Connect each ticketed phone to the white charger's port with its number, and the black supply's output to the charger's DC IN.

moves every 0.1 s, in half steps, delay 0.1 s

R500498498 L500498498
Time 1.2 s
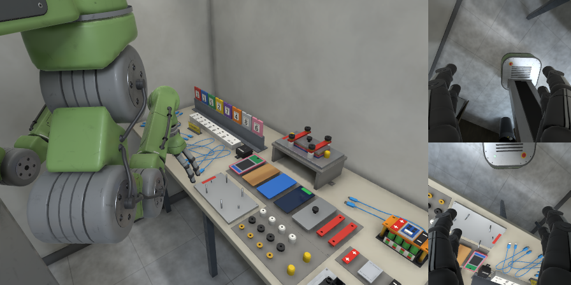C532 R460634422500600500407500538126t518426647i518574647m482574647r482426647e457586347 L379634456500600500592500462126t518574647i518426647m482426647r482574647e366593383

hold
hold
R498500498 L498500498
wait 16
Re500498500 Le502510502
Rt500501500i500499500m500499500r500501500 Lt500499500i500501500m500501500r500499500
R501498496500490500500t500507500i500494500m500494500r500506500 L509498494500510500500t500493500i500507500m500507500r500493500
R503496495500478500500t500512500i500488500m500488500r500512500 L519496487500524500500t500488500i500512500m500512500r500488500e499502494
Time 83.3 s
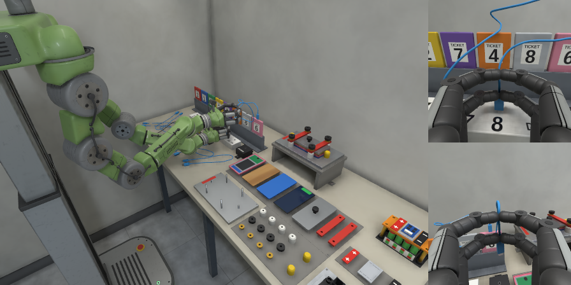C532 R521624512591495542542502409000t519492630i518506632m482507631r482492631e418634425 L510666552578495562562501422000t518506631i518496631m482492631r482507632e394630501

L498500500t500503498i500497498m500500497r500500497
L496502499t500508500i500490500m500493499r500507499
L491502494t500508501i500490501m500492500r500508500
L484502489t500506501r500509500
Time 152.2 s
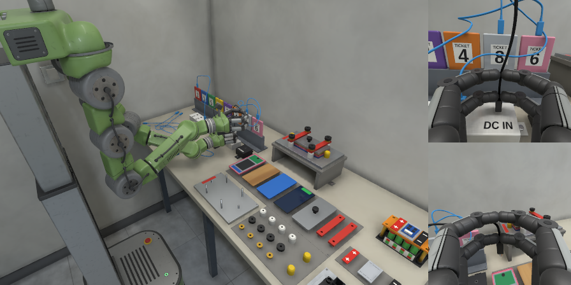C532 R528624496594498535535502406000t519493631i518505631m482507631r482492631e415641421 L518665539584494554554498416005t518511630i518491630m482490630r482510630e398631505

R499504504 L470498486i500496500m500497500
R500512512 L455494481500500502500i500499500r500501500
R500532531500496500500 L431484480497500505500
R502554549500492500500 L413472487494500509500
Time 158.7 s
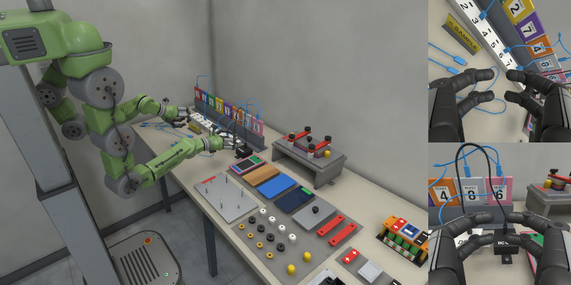C532 R515658514583517553554500416014t519485631i518515631m482515631r482485631e415641421 L458651547566561544573435480015t518516630i518485631m482485630r482515631e343627500

R413466525489506553500 L468504528438444485500
R407484538493514564500 L465504532434436485500
R407502549498522571500 L464506536435432487500
R407516555499530575500 L464506536437430487500
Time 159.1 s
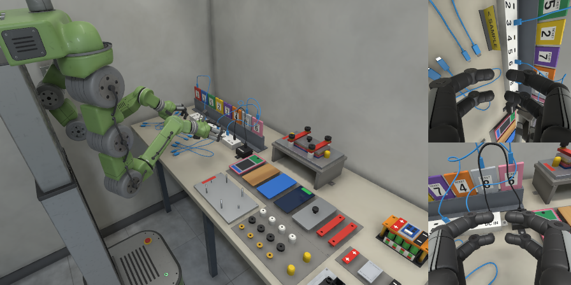C532 R497652518574548547548512413014t519485631i518515631m482515631r482485631e417641423 L451652553557572538562431537015t518516630i518485631m482485630r482515631e348627498

R411520558497536577500 L464504536441426490500
R411520558493540574500 L465504534442424492500
R411520556488544571500 L465504534446422493500
R411522556484548568500 L465506532448420496500
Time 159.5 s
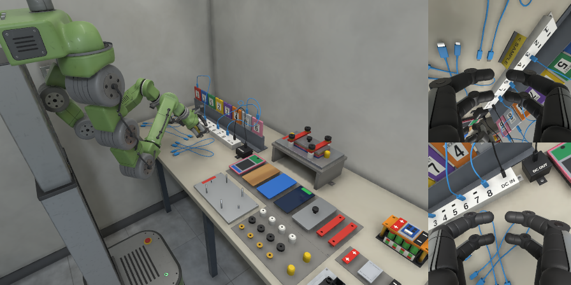C532 R478656530550581532516528405014t519485631i518515631m482515631r482485631e424638443 L444654560546584531524455586015t518516630i518485631m482485630r482515631e355627500

R413526556483550564500 L465504532451418498500
R418536553480550557500 L465504534453416499500
R428550545481544545500 L465504534457414502500
R440560537483536533500 L463506531460412504500
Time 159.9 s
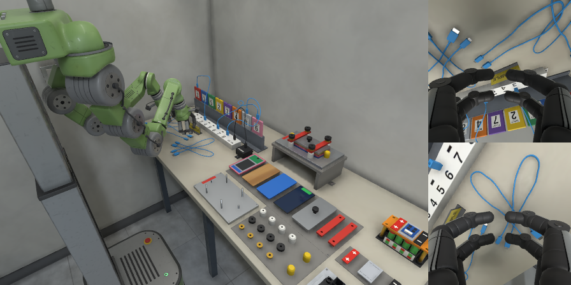C532 R459663541516598511475515404014t519485631i518515631m482515631r482485631e429629464 L436655567533592522469489594015t518516630i518485631m482485630r482515631e362626506

R458556524490524520500 L465504532464412507500e533484537
R475542513496516511500 L465504532468410508500e529478538
R489524504 L465504532471410511500e529478538
L465506530475410513500e529482540
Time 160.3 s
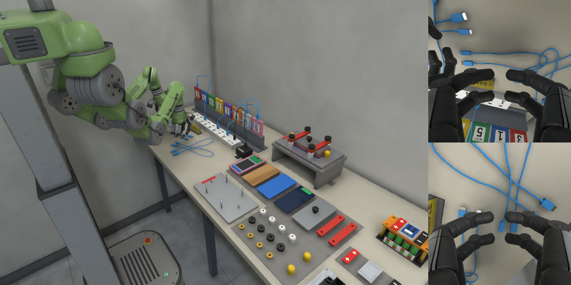C532 R449674547500600500456501410014t519485631i518515631m482515631r482485631e429624472 L429657574518598512419508558015t518516630i518485631m482485630r482515631e369624513

Re500498500 L467506530479412514500e526482542
L470504529483420515500
L477502522487440512500
L485502513492462509500
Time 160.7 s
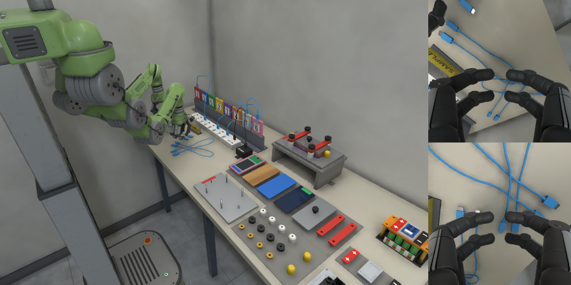C532 R448675547500600501455501411014t519485631i518515631m482515631r482485631e429624472 L422658581504600503400504498015t518516630i518485631m482485630r482515631e374620521

L491500502497482504500
hold
hold
hold
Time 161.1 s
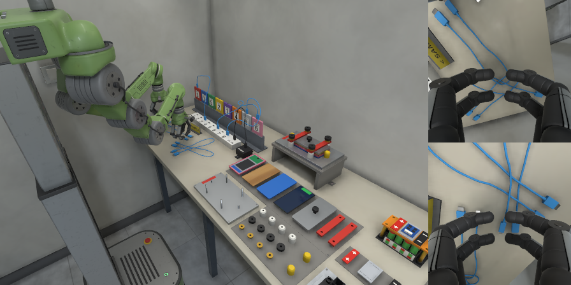C532 R448675547500600501455501411014t519485631i518515631m482515631r482485631e429624472 L419659583500600500402500480015t518516630i518485631m482485630r482515631e375619523

hold
hold
R501498496 L501500496
hold
R501498496 L501498496
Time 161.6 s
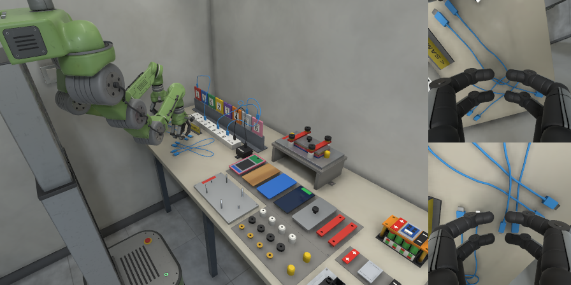C532 R449675547500600501455501411014t519485631i518515631m482515631r482485631e429624472 L419659583500600500402500481015t518516630i518485631m482485630r482515631e375619523

hold
hold
R500500498
R499508494498502500500
R498518491498504500500
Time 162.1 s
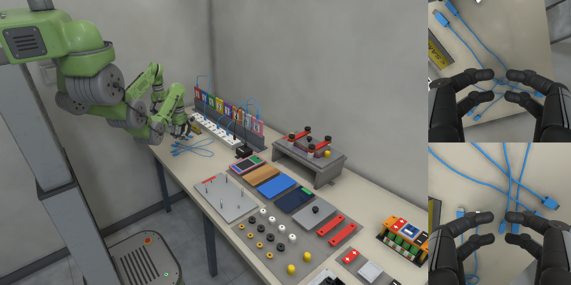C532 R449675547500600501455501411014t519485631i518515631m482515631r482485631e429624472 L420659582500600500402500481015t518516630i518485631m482485630r482515631e375619523

R496532487500504500500
R495540485500506500500
R496542487
R498534491
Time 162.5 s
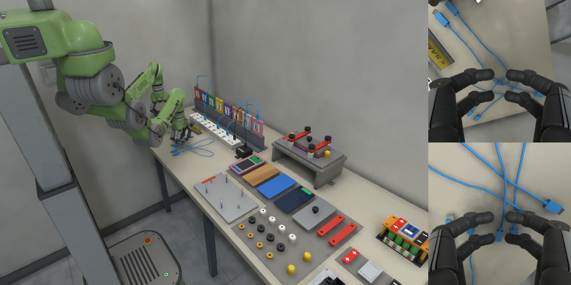C532 R448682545500600499452500413014t519485631i518515631m482515631r482485631e429625470 L420659582500600500402500481015t518516630i518485631m482485630r482515631e375619523

R499526496
R499516496
R500508498
hold
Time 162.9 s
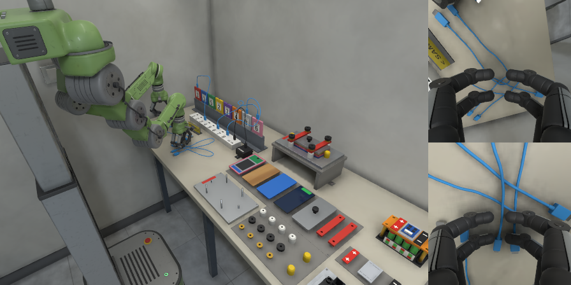C532 R448687544500600500451500413014t519485631i518515630m482515630r482485631e429626470 L420659582500600500402500481015t518516630i518485631m482485630r482515631e375619523

hold
hold
Rt500506500i500496501m500496501r500505500
hold
Ri500495500m500496501r500505500
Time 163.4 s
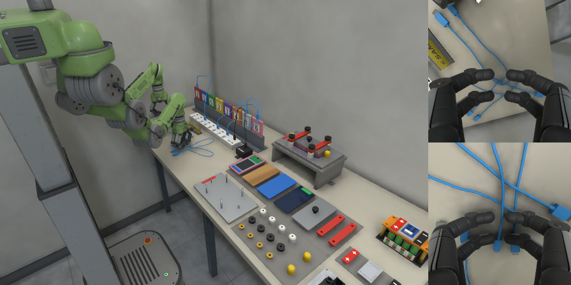C532 R448687544500600500451500413010t519488631i518514631m482513630r482486631e429626470 L420659582500600500402500481015t518516630i518485631m482485630r482515631e375619523

Rt500504500i500495500m500496501r500505500
Rt500503500i500494500m500496501r500505500
Rt500503500m500496501r500505500
Rt500504500i500494500m500495501r500505500
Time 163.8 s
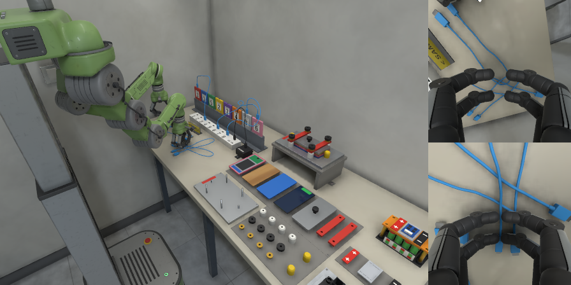C532 R448687544500600500451500413000t519493631i518510631m482508630r482492631e429626470 L420659582500600500402500481015t518516630i518485631m482485630r482515631e375619523

Rt500504500i500494499m500500499r500500499
Rt500505499i500493499m500500499r500500499
Rt500501498i500496497m500498498r500503498
Rt500504496i500492494m500493497r500508496
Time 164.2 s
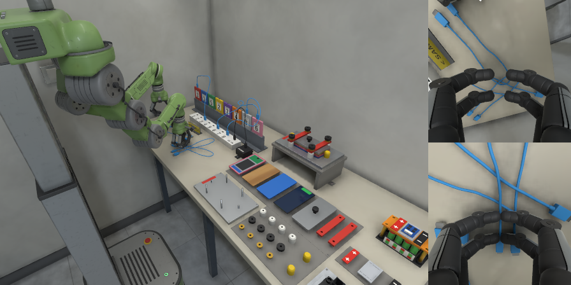C532 R448687544500600500451500413000t519495633i518509633m482508630r482492631e429626470 L420659582500600500402500481015t518516630i518485631m482485630r482515631e375619523

Rt500507494i500487491m500488494r500513493
Rt500509493i500485490m500486492r500515491
hold
Rt500509494
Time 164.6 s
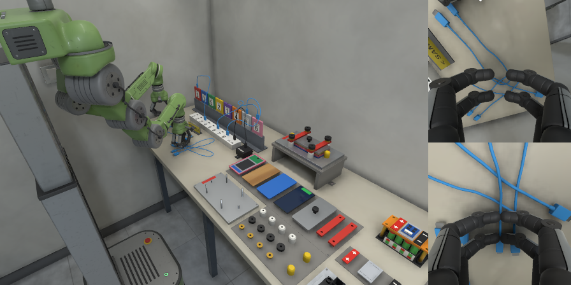C532 R448687544500600500451500413000t519495631i518508632m482508631r482492632e429626470 L420659582500600500402500481015t518516630i518485631m482485630r482515631e375619523

R498500498
hold
hold
hold
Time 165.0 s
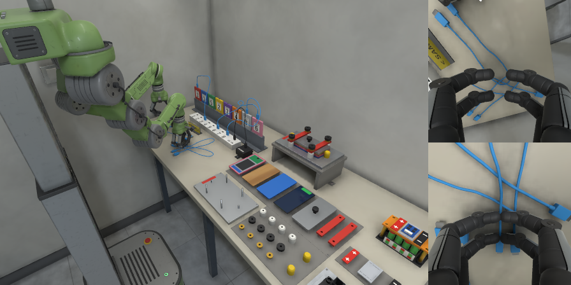C532 R448687544500600500451500413000t519495631i518508632m482508631r482492632e429626470 L420659582500600500402500481015t518516630i518485631m482485630r482515631e375619523

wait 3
R499492496
R499482496
R500462498t500508495i500487492m500488493r500513492
R500440498t500505497i500490495m500491496r500510495
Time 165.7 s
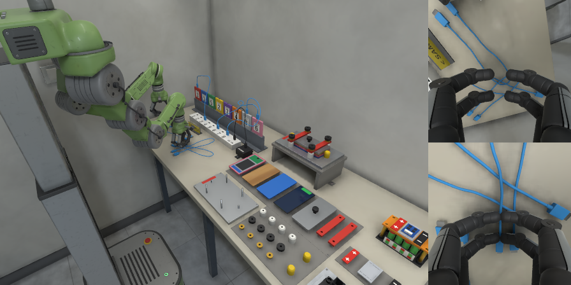C532 R448686544500600500451500413000t519495631i518508632m482508631r482492632e429626469 L420659582500600500402500481015t518516630i518485631m482485630r482515631e375619523

R501416496t500504497i500492495m500492496r500508495
R501396494t500505497i500491495r500509495
R501398494t500506496i500490494m500491495r500510494
R501420496i500489493m500489494r500511493
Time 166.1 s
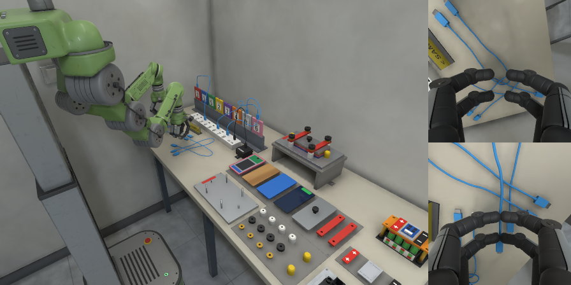C532 R448670544500600500452500413000t519494631i518508632m482508631r482492632e429625470 L420659582500600500402500481015t518516630i518485631m482485630r482515631e375619523

R501440496t500508495i500487492m500488493r500513492
R500448498t500508494i500486491m500487492r500514491
R501450496t500507495i500487492m500488493r500513492
R501446494t500505497i500491495m500492496r500509495
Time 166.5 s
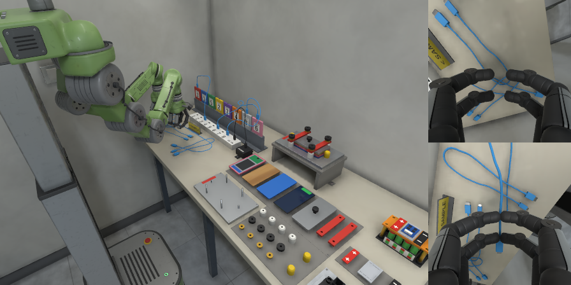C532 R448656543500600500451500413000t519495631i518508632m482508631r482492632e430621473 L420659582500600500402500481015t518516630i518485631m482485630r482515631e375619523

R500428492502500500500i500492495r500508495
R502408492504502499500
R502394492509502498500
R502380492517500495500
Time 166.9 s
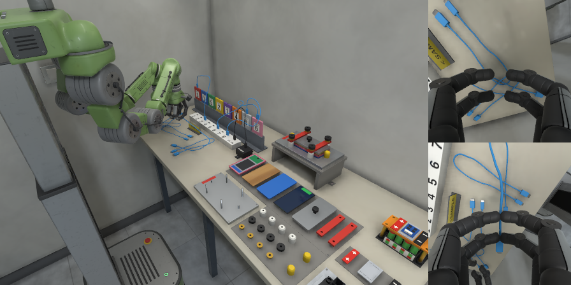C532 R449643542500600501451501413000t519495631i518508632m482508631r482492632e430609472 L420659582500600500402500481015t518516630i518485631m482485630r482515631e375619523

R500370492526498493500i500490494m500491495r500510494
R500366492535500491500i500491495m500492496r500509495
R500376492536500491500t500506496i500490494m500491495r500510494
R499392494535500491500t500507495i500489493m500489493r500512492
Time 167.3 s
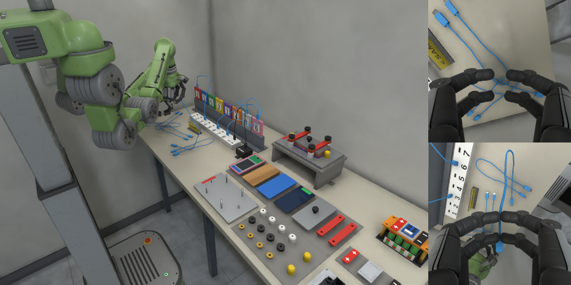C532 R449618542505598518452518414000t519495631i518508632m482508631r482492632e429597467 L420659582500600500402500481015t518516630i518485631m482485630r482515631e375619523

R499408496530500492500i500487492m500488493r500513492
R499422496526500493500t500508494i500486491m500487492r500514491
R499430496524500493500t500509494i500485491m500486491r500515490
R499434496524500493500t500507495i500488493m500489493r500512492
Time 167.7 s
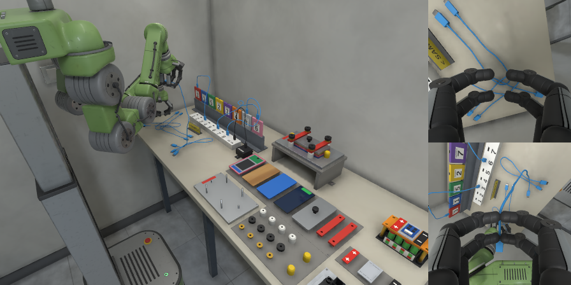C532 R449598542511591539453539421000t519495631i518508632m482508631r482492632e428595464 L420659582500600500402500481015t518516630i518485631m482485630r482515631e375619523

R499434496524500495500t500505497i500492495m500493496r500508495
R499432494524500495500
R499434494524500495500
R499434496524500495500
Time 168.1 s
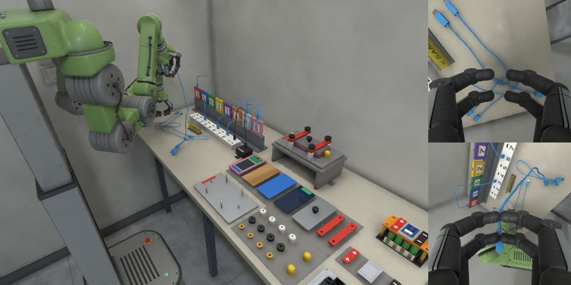C532 R449584542515583554455554429000t519495631i518508632m482508631r482492632e428595465 L420659582500600500402500481015t518516630i518485631m482485630r482515631e375619523

R499434496524500495500
R499434496524500493500
R499434494524500493500
R499434494522500494500m500492495r500509494
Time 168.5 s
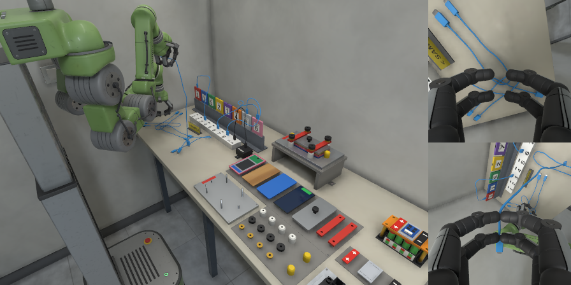C532 R449571542518572567458567439000t519495631i518508632m482508631r482492632e429594467 L420659582500600500402500481015t518516630i518485631m482485630r482515631e375619523

R499434494522500494500t500506496i500490494m500491495r500510494
R499438496522500494500t500507495i500489493m500489493r500512492
R499446496520500494500i500487492m500488493r500513492
R499458496515500495500t500508494i500486491m500487492r500514491
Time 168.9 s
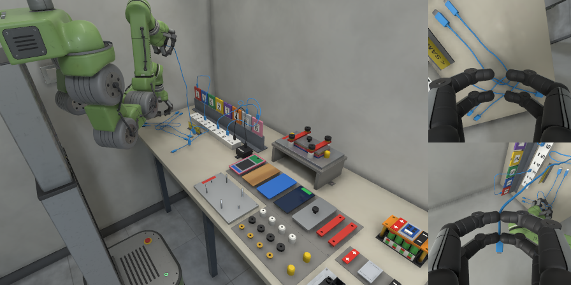C532 R449558542521560577461577450000t519495631i518508632m482508631r482492632e429593470 L420659582500600500402500481015t518516630i518485631m482485630r482515631e375619523

R499474496511500498500t500509494i500485491m500486491r500515490
hold
hold
Ri500485490
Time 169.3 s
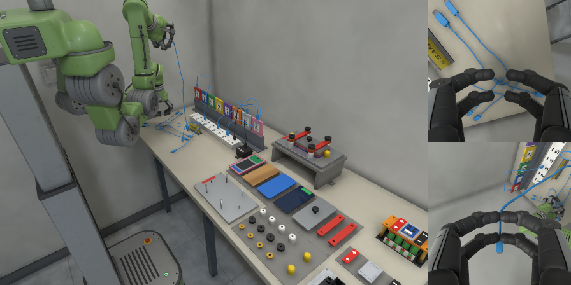C532 R449551542522554581463582456000t519495631i518508632m482508631r482492632e430592472 L420659582500600500402500481015t518516630i518485631m482485630r482515631e375619523

hold
hold
hold
hold
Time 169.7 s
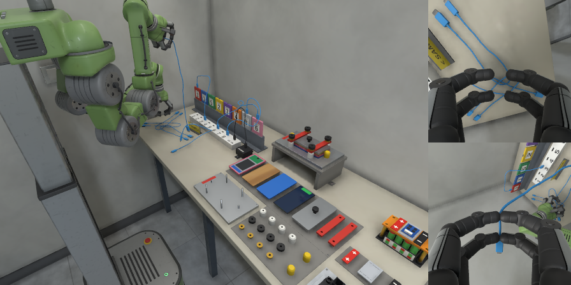C532 R449551542522554581463582456000t519495631i518508632m482508631r482492632e430592472 L420659582500600500402500481015t518516630i518485631m482485630r482515631e375619523

R497498495
hold
hold
hold
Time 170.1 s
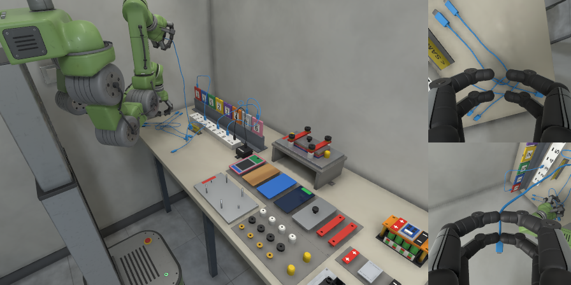C532 R449551542522554581463582456000t519495631i518508632m482508631r482492632e430592472 L420659582500600500402500481015t518516630i518485631m482485630r482515631e375619523

hold
hold
hold
hold
